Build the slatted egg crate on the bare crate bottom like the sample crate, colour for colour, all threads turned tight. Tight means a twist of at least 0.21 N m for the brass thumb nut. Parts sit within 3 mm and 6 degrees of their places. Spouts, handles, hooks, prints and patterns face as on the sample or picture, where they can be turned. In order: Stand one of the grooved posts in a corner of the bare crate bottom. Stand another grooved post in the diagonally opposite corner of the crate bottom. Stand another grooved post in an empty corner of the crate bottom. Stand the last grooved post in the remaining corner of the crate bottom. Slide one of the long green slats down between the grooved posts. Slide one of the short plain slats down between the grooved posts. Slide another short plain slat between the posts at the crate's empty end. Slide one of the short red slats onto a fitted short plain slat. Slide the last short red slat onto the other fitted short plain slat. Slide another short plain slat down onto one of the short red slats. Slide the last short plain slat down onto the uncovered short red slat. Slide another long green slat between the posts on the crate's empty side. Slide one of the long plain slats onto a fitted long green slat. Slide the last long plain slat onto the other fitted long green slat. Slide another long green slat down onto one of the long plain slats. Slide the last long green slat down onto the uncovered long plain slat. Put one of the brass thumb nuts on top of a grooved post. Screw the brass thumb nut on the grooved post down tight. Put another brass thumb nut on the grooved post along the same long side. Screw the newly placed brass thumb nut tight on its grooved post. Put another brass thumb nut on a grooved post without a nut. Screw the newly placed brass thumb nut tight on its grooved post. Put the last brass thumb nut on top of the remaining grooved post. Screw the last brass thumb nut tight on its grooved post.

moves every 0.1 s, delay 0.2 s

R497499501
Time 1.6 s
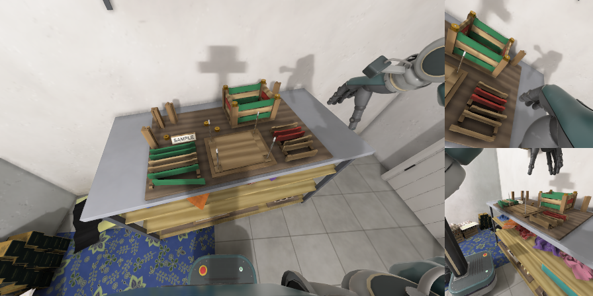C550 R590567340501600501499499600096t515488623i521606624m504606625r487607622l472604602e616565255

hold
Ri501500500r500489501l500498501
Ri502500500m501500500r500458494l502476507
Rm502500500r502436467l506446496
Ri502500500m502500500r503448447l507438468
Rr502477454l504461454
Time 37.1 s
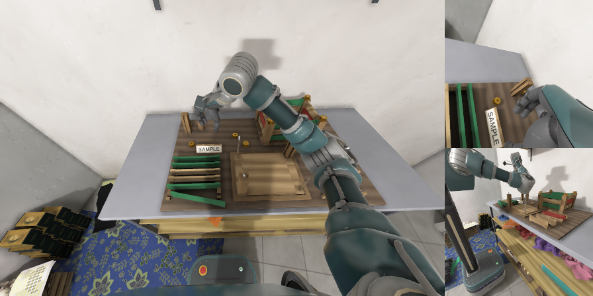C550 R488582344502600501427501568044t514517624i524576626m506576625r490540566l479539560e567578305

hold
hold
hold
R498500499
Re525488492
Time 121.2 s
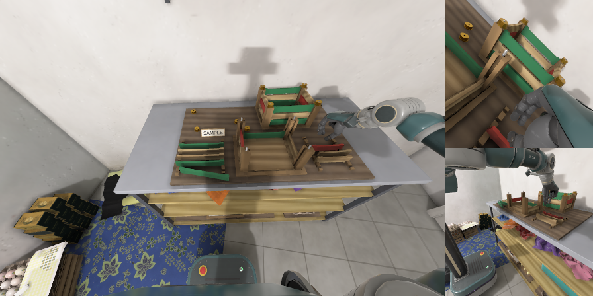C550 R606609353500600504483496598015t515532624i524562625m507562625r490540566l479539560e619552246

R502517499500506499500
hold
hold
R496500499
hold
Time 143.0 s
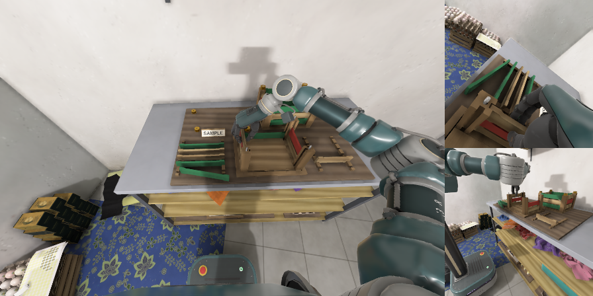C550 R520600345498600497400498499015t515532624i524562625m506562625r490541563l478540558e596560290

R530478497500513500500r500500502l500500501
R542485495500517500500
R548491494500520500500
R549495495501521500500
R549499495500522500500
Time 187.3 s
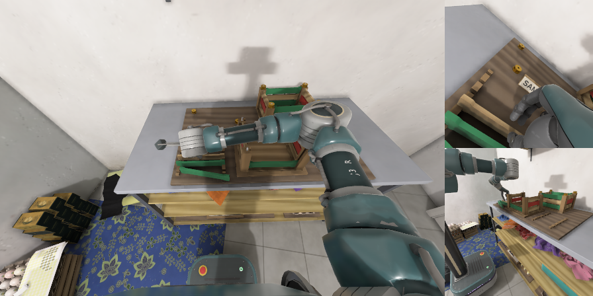C550 R476619342501600505497495600016t515531624i524561625m507563625r490540566l479539560e555558314

R499511499
hold
R498503499t500501500
hold
hold
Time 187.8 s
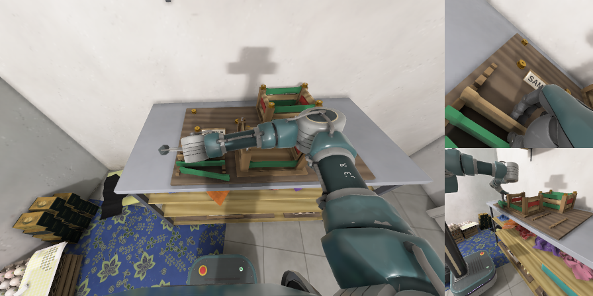C550 R476624342501600505497495600016t515531624i524561625m507563625r490540566l479539560e555561314

Rt500502500i499497500m500497500
Rt500504500i499495500m500495500
Rt500504500m500495500
Rt500504500i500495500m500495500
Rt500504500i500495500m500495500
Rt500499500i500499500m499494500
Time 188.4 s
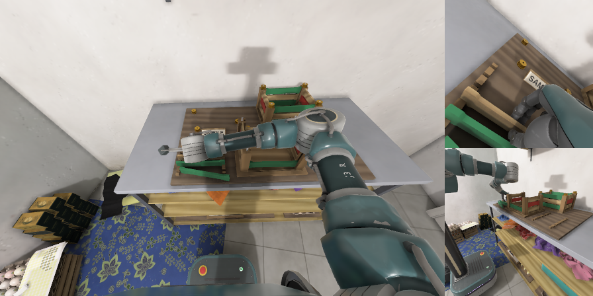C550 R476624342501600505497495600007t515535624i523557625m507558625r490540566l479539560e555561314

Rt501504499i500498499m499498499
Rt501510497i499496498m499497498r500501498l500500498
R499500499t502516494i499494497m500495496r500500497
R499498500i498494497l501500497
R499492500t502515495i498492497m500493496r500500497
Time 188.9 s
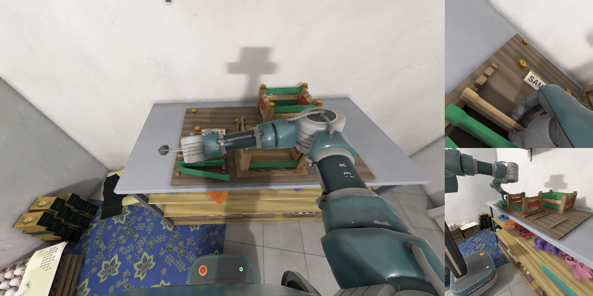C550 R476624342501600505497495600004t515536624i524555625m506556626r490540565l479539559e555561314

R499486500t501513496r500500497l501501497
R500476499e520482497
R502465499r500500497l500500498e524475496
R507456498t502514495m499493497l500500498
R513452497
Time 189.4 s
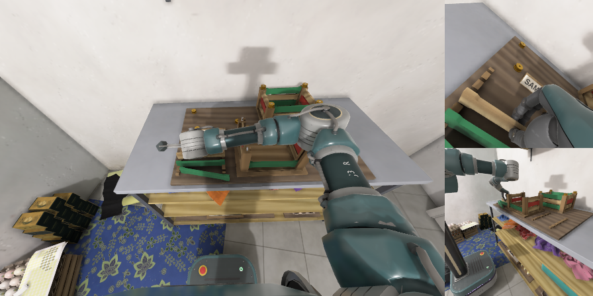C551 R477615342500600506497494600003t515537624i523555625m507556625r490540561l479540555e556553314

R522454496500500500500i499493498r500501497l500501498
R529458495e552475480
R535464493e557478475
R539468492501500500500t501514495r500501499l500501499
R544474492
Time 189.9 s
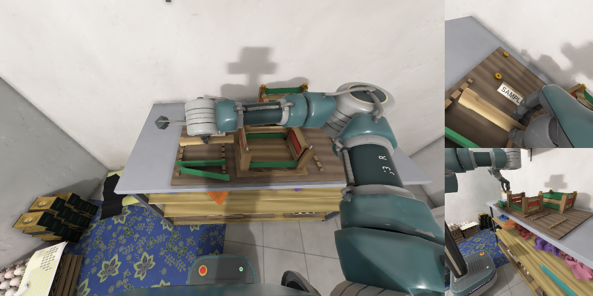C550 R488591340500600506497494600003t515537624i524555626m507556625r490541557l479540552e570540309

R547479491
R548484491r499501499l500501499
R549488490e562504445
R550492490e561507438
R551496490500500500500e555511433
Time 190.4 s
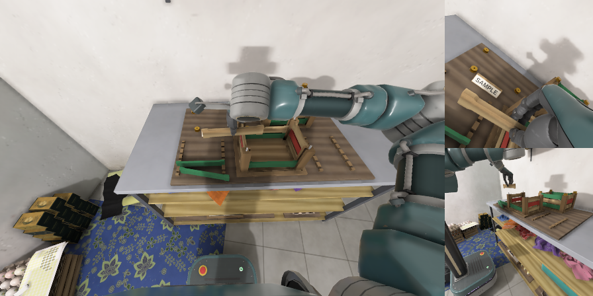C550 R514580336500600507497493600003t515537624i524555626m507556625r490542556l478542551e594538292

R551502491
R549507491
R542515492
R532520493
R516522496
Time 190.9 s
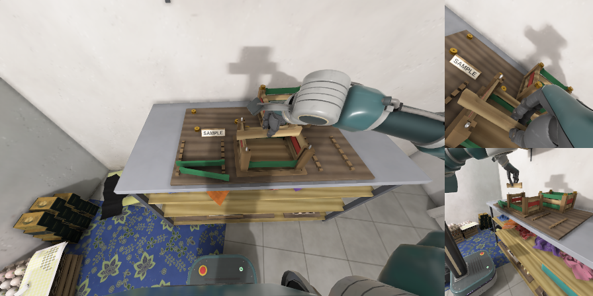C550 R541580331500600507497493600003t515537624i524555626m507556625r490542556l478542551e614544266

R504520499
R498513500
hold
hold
hold
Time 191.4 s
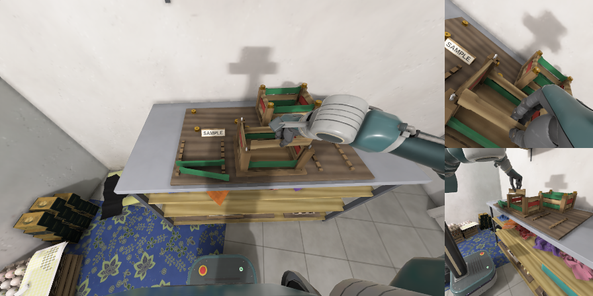C550 R549589330500600507497493600003t515537624i524555626m507556625r490542556l478542551e616547259

R497502499500501501500
R496504499499502502500
R496505499499502503500
R496504499499502503500
R497504499
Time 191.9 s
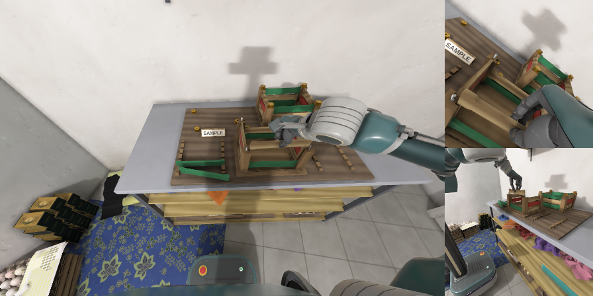C550 R548590330497600506500494600003t515537624i524555626m507556625r490542556l478542551e616547259

R498505499
R499506499
R499506499
R498506499500500499500
R497506499500500498500i498492497r500501500
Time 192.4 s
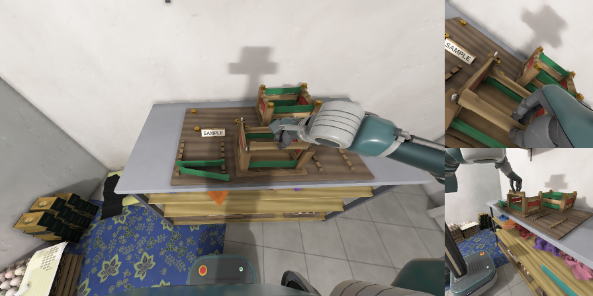C550 R548592330496600506501494600003t515537624i524555626m507556625r490542556l478542551e617548258

hold
hold
hold
R497508499
R497516500500500499500
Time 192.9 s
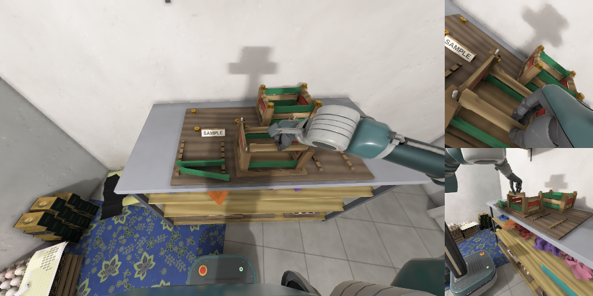C550 R548593330497600506501494600003t515537624i523555626m507556625r490543556l478542551e616548259

R497524500
R498527499
R498527499
R498524499
R497519499
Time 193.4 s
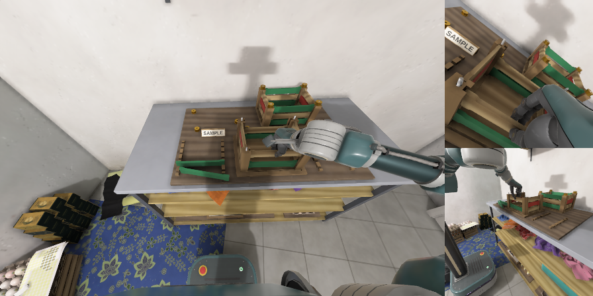C550 R548605330498600506501494600003t515537624i523555626m507556625r490543556l478542551e616551260

R497513499
R498507499
R498503499
hold
hold
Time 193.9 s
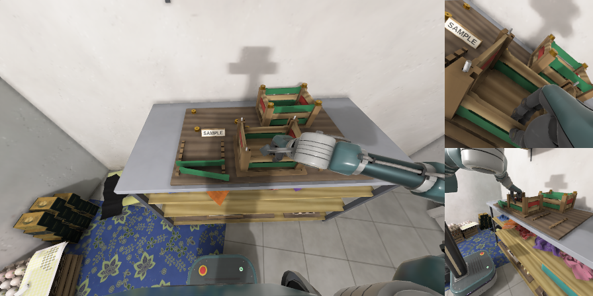C550 R548611330498600506501494600003t515537624i523555626m507556625r490543556l478542551e616553260

hold
Rt502510497i499494498m499494498
Rt501503499i500498499m500498499
Rt500499500i500501500m500501500
Rt500499500i500502500
Rt500499500i500502500m500502500
Rt500498500i500502500m500503500
Rt500495500i500505500m500505500r500499501l500499501
Rt500496500r500499502l501497503
Rt500498500r500498506l501497504
Rr500499504l501499505
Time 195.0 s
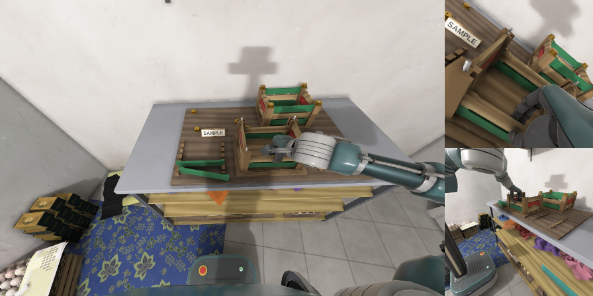C550 R548611330498600506501494600014t514532624i524561626m507562626r490542557l478541552e616553260

Rr500498504l500500504
Rr500498503l500500502
R498500499r500499503l500500502
R498494500
R497486500r500500502l501500502e507492482
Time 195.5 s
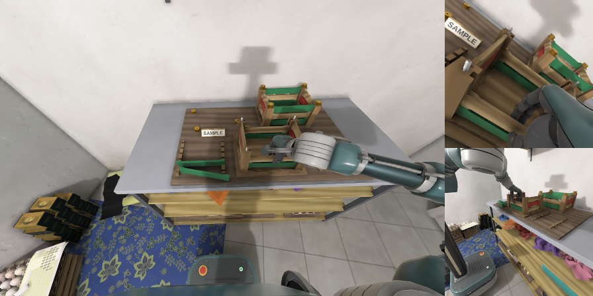C550 R548611330498600506501494600016t514532624i524562626m507562626r490539563l478539557e616553260

R495476499r500500502e506489483
R492468498499501500500r500501502
R482463498l500500501
R471463497499502499500
R460469496500503499500
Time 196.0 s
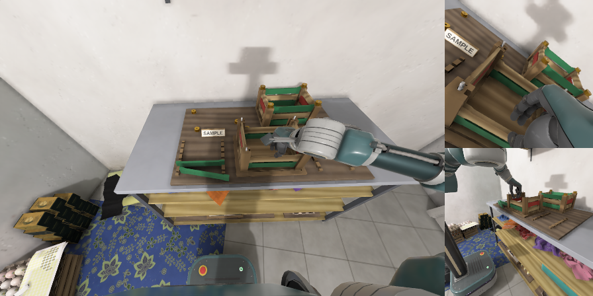C550 R545597330498600506502494600016t514532624i524562626m507562626r490540566l479539559e615548263

R454476495500503499500
R450484494499503499500e480486531
R448491494499503500500
R447498493500503500500
R447504493500503500500
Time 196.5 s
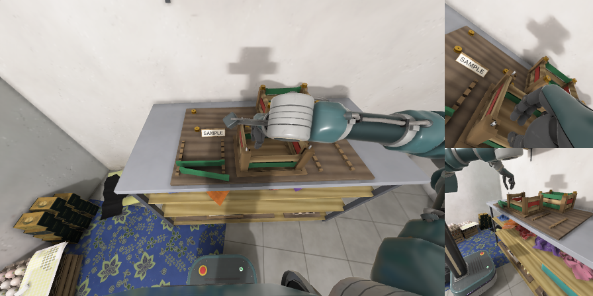C550 R522584327499600506508494600016t514532624i524562626m507562626r490540566l478539560e598540289

R448511493500503499500e467502527
R449516494500503499500e467503523
R452523494500503500500
R457529494499503500500
R463536495499502500500
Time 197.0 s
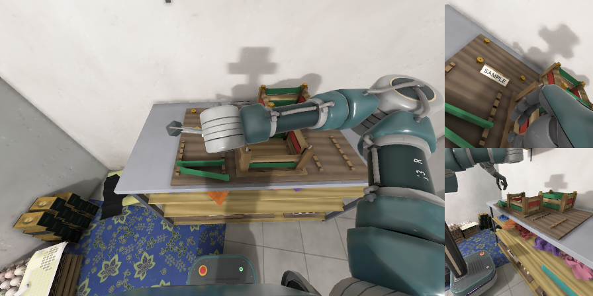C550 R495591324500600506513494599016t514532624i524562626m507562626r490540566l478539560e569540310

R470540495500502500500
R479541496501502500500
R486538497500502500500e502520499
R492530498500502500500e511513498
R496522499e516509497
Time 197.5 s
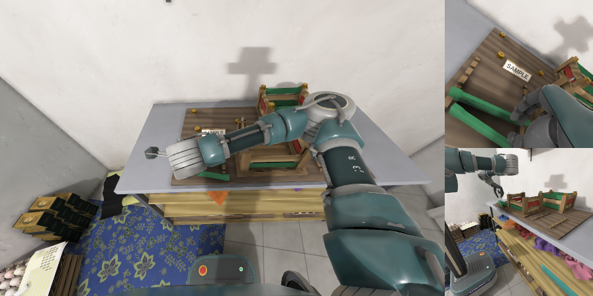C550 R481611321501600505517495598016t514532624i524562626m507562626r490540566l478539560e552553315

R498512499
hold
hold
R499506501
R499511501
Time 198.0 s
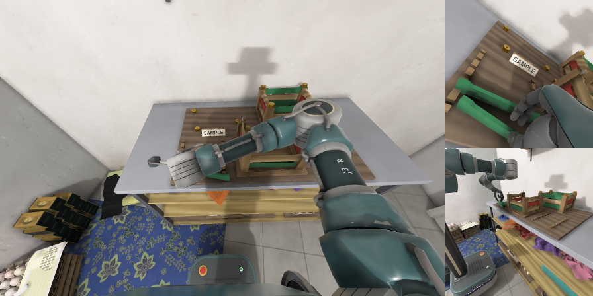C550 R481616321501600505518495598016t514532624i524562626m507562626r490540566l478539560e550556315

R499515501
R499515500
R499514499
R499510499
R499506500
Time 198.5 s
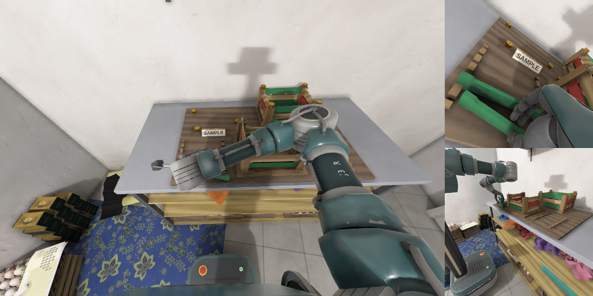C550 R481623321501600505518495598016t514532624i524562626m507562626r490540566l478539560e550560315

hold
hold
hold
R498501499500501500500t501505500i500494500m500494500
hold
Ri500494499m500494499
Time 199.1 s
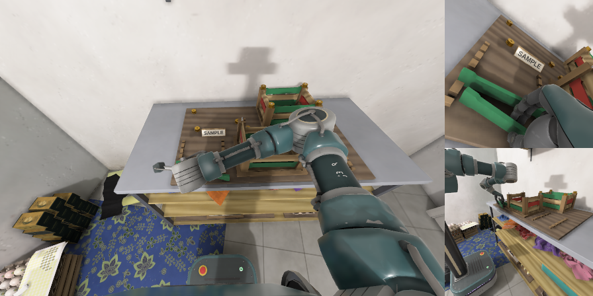C550 R481624322501600505519495598014t515532624i524561626m507561626r490540566l478539560e550561315

Rt500504500i500493499m500494499
Rt500499500i500494500m500494500
Rt500503499i499499499m499499499
Rt501510497i499498498m499498498r500500498l500500498
Rt502517494i498497497m499497497r500500497l501500497
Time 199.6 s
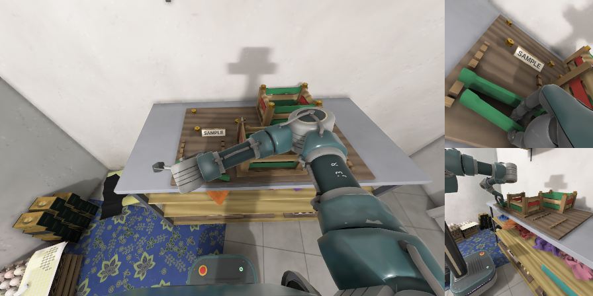C550 R481624322501600505519495598005t515533625i524554626m507554626r490540566l478539560e550561315

R499500499i499495498m500495497
R499498499i498493498m500493497r500500497l501501497
R499493500t501512496i499492497r500500497
R499487500l500500498
R499477500r500500497l500500498e521482498
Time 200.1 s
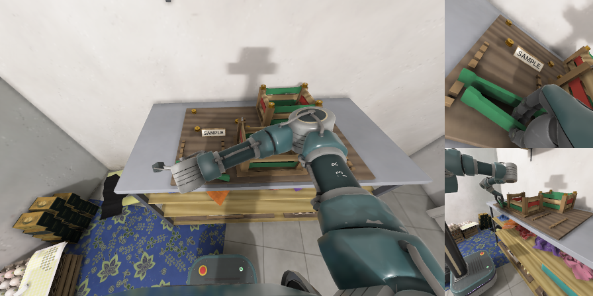C550 R481623321501600505519495598003t515538624i524556625m507556625r490540562l479540556e550560315

R499468500e521476498
R501459502500499500500r500501497l500501498e525469497
R505454504500498500500e529457493
R510453507500497500500r500501498l500501498e539455489
R515455511500497500500e546464484
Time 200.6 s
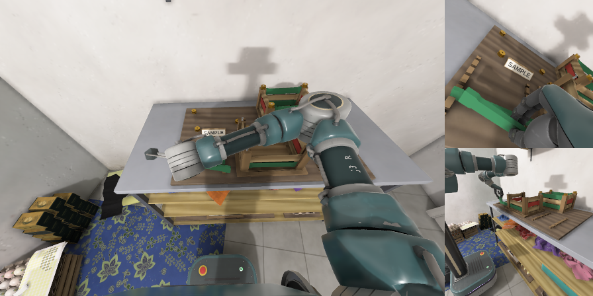C550 R482604323501600506518494598003t515537624i524555625m507555625r490541558l478541553e553546315

R522459516500497499500
R526463520500497499500r500501499l500501499
R530468523501497500500
R533472524501497500500
R536477525500497500500r499501499
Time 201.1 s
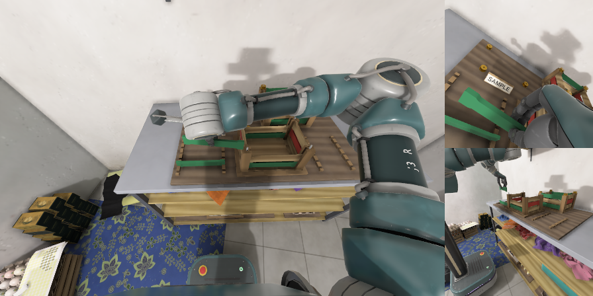C550 R495582332501600506512494599003t515537624i524555625m507555625r490542557l478542551e570532308

R537481527500497500500
R538487528501497500500
R539490529501497500500
R539494529501497500500
R540497529501497500500
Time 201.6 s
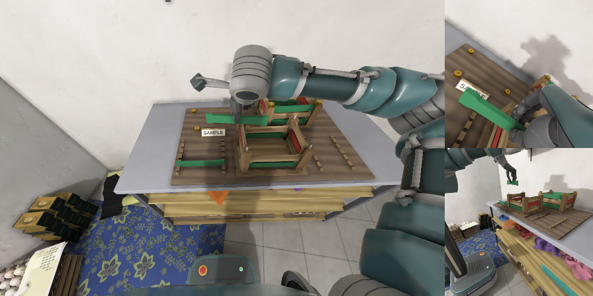C550 R516573347501600506506494600003t515537624i524555625m507555625r490542556l478542551e589533296

R540502529500497499500
R540506528500497500500
R538512528501497500500e527514472
R536517526501497500500e523513475
R527524519
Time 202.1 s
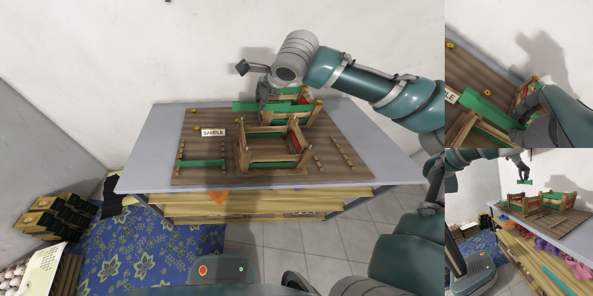C550 R538575363501600506500494600003t515537624i524555625m507555625r490542556l478542551e600539286

R517529512501499500500
R507527506501499500500
R501521501
R498511499
hold
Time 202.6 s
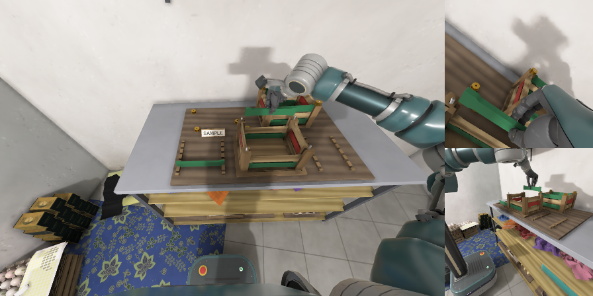C550 R547588370500600507498493600003t515537624i524555625m507555625r490542556l478542551e603545283

hold
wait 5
R496503498499501499500
R496506498498502499500
R497508498498501499500
R498507499
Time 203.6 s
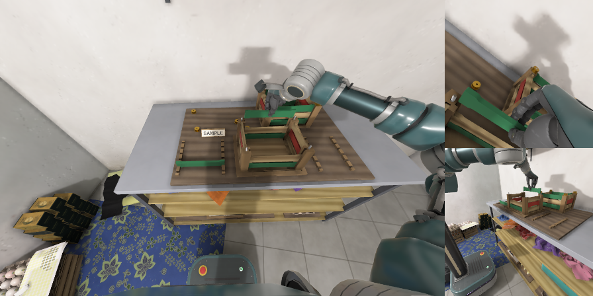C550 R546590369501600506499494600003t515537624i524555625m507555625r490542556l478542551e602545284

R499506499
R499505499
R499506499500500499500
R498506499500500498500
Rt502513496m499492496r500501500
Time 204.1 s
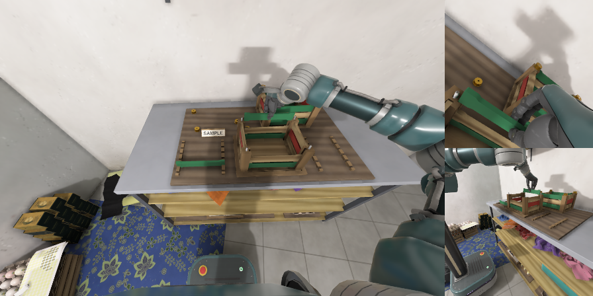C550 R547593369502600505499495600003t515537624i524555625m507555625r490542556l478542551e602546284

hold
hold
R498506499
R498512499499500500500
R499515499
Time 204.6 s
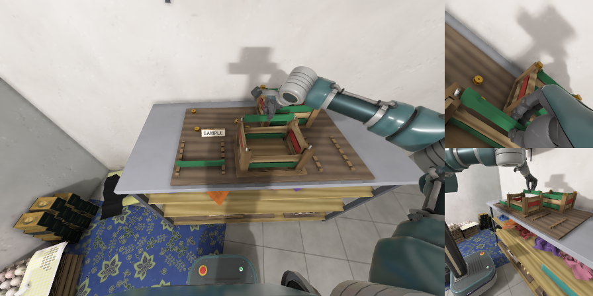C550 R547594369503600505499495600003t515537624i524555625m507555625r490543556l478542551e602547285

R499515499
R498513499
R498509499e508502491
hold
hold
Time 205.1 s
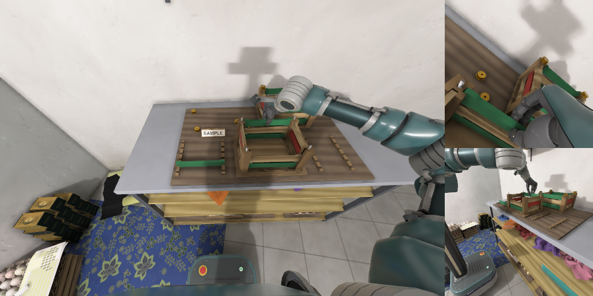C550 R547601369503600504499496600003t515537624i524555625m507555625r490543556l478542551e602549285

R498501499
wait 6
R499502499t501507498i499497499m499496498
Rt501500500i500499500m500499500
Rt500499500i500501500m500501500
Rt500498500i500502500m500502500
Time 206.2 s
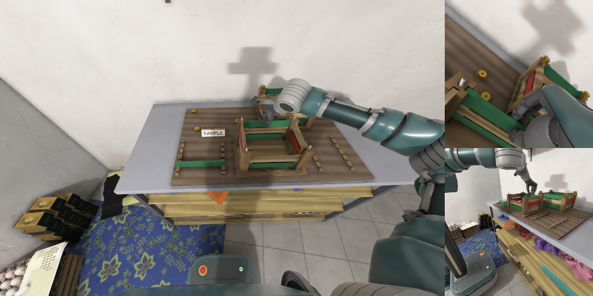C550 R547602369503600505499495600005t516536624i524555625m507556625r490543556l478542551e602549285

R498501499t500498500i500503500m500503500
Rt500498500i500503500m500503500
Rt500497500i500504500m500504500r500499501l500500501
Rt500498500m500504500r500498503l501498503
Rr500497505l501498506
Ri500501500r500499506l500499503
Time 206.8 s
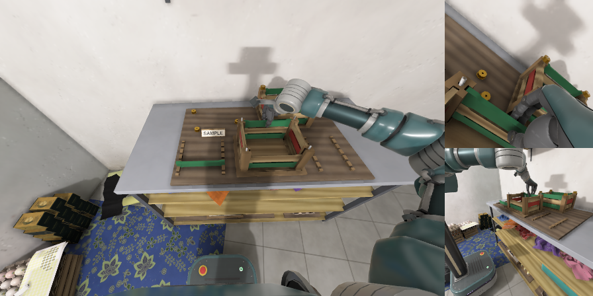C550 R547602369503600504499496600013t515532624i524560625m507560625r490543557l478542551e602549285

Rl501498503
Rr500501504l501498503
R498497498m499500500r500500502
R498491498i499501500r500500502l500500502
R497482498
